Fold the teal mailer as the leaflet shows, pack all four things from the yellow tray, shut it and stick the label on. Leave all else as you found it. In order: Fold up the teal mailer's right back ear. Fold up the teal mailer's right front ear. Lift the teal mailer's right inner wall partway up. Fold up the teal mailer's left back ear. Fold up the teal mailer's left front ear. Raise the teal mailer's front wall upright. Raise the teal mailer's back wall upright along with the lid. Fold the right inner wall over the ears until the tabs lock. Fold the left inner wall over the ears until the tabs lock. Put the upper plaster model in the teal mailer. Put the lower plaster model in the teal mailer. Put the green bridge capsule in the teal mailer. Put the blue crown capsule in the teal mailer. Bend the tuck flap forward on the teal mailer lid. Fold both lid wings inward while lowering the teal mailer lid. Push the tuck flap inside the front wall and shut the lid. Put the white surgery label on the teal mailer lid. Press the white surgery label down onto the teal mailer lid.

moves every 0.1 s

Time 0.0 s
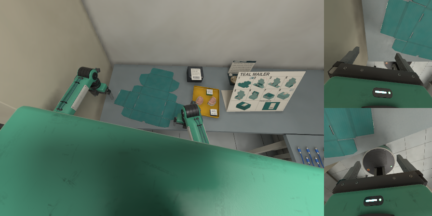C563 R536703319499600500598501479110e557652228 L405691365499600499598500480110e387632274

R501499499 L501499499
B501496503
B504487512
B509474524
B514462534
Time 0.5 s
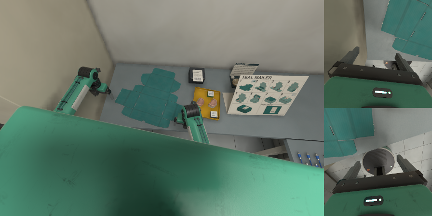C563 R537702319500600500598500479110e557652227 L407692365500600499598500480110e388632275

L505497499 B518452542
B520445549
B521442553
B521443553
B521445550
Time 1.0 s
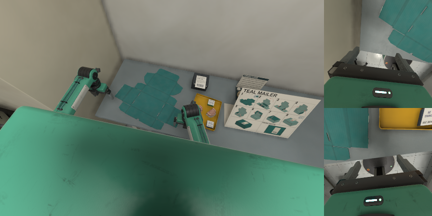C563 R535703319499600500598501479110e553652227 L405691365499600499598500480110e385632276

B518452544
B515460537
B510471527
B506483515
hold
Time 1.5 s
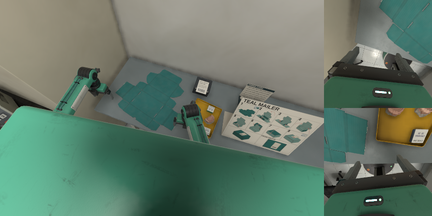C563 R535703319499600500598501479110e555652227 L404691365499600499598501480110e385632274

hold
hold
hold
hold
R503500499
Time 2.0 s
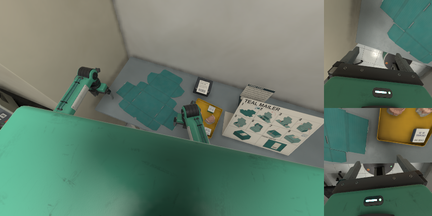C563 R536703319499600500598501479110e557652228 L405691365500600499598500480110e387632274

hold
hold
hold
hold
R500498502
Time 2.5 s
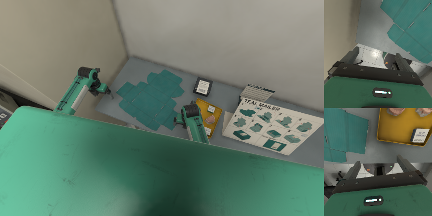C563 R536703319500600500598500479110e557652228 L405691365500600499598500480110e387632274

R497494507502500501500e503500508 L502498499
R492490513503500502500e506500513
R488486518504499503500e508499518
R485483523504499504500e509498523
R482479526505499505500e512497528
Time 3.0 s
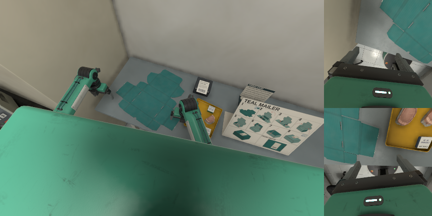C563 R529696328495600506598507480110e560652235 L405691365500600499598500480110e387632274

R479475529505499505500e514495533
R477471530505499506500e515493537
R476468530505499506500e517490540
R475467528504499506500e519487542
R476466526503498505500e520484545
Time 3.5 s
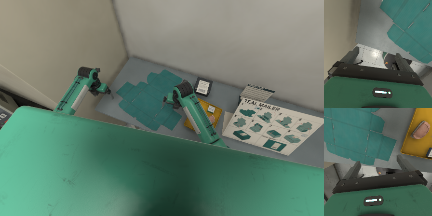C563 R516680344485598514597517483110e568647254 L405691365500600499598500480110e387632274

R477466523502498505500e521480546
R480466520502499504500e522476547
R483467517500500503500e522472547
R487468515499500502500e522468547
R492470513498501501500e522464546
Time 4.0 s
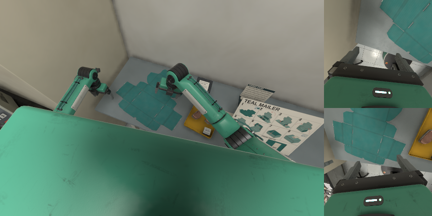C563 R506663354480597514596522485110e580634279 L405691365500600499598500480110e387632273

R498473510497502500500e522461543
R503475508496504499500e521458540
R507476508495505497500e519456537
R512477507495507496500e518454534
R516478506495508496500e518454529
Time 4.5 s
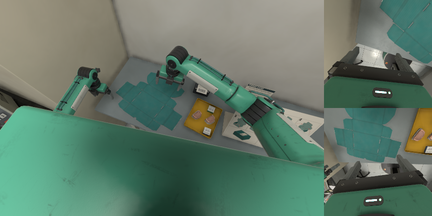C563 R509651359487599508595515474110e591612299 L405691364500600499598500480110e387632273

R519479507495509496500e517454525
R521480506495509495500e514456521
R523480506496510495500e514457517
R522481505496510495500e511460514
R522482505497510496500e509465511
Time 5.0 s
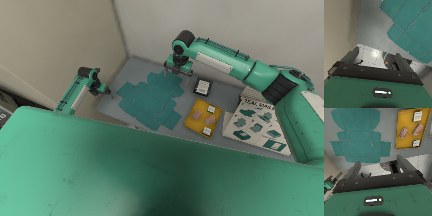C563 R520641363497600502590503456110e600589309 L405691364500600499598500480110e387632273

R520483505497510496500e508466509
R518484504498509497500e506471507
R516486503498508497500e504477505
R513489501499506498500e504482503
R510492500499504499500e503487502
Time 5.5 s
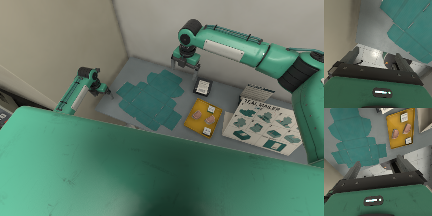C563 R528635365502600499583497444110e604574312 L405691364500600499598500480110e387632273

R506495500499503499500e500491502
R503498499
R501498499
hold
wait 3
R501499498
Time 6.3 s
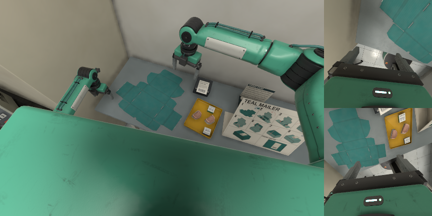C563 R529634365503600497581496442110e604572313 L405691364500600499598500480110e387632273

R502498497
hold
hold
hold
L502498499
L505497502501501500500
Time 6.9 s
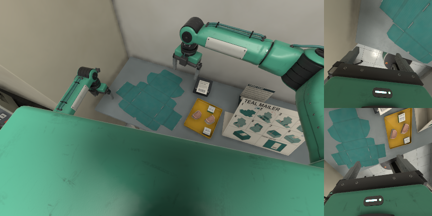C563 R530633365503600497581496442110e605572312 L406691364500600499598500480110e387632273

L511494506501502499500e502498510
L518490511502503498500e502496515
L525486515502504497500e502495519
L532481518503505497500e503494523
R501499498 L537478520504506497500e504491526
